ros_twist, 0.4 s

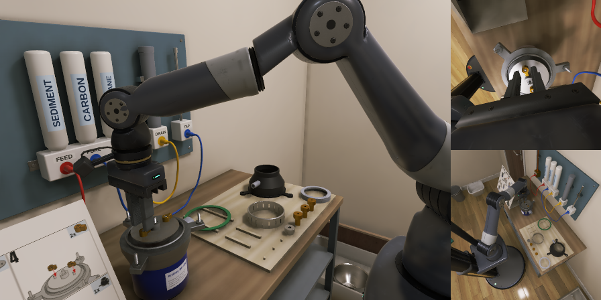R 537 322 170, 1 0 -100, 100 9 1, 24. Base. Camera 100 582 457, 61 -73 -29, -77 -63 -4

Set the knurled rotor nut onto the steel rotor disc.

twist: {linear: {x: -0.070, y: -0.186, z: 0.064}, angular: {x: -0.02, y: 0.09, z: 0.86}}
gripper: {position: 0.024}
cmd_vel: {linear: {x: 0.000, y: 0.000}, angular: {z: 0.000}}
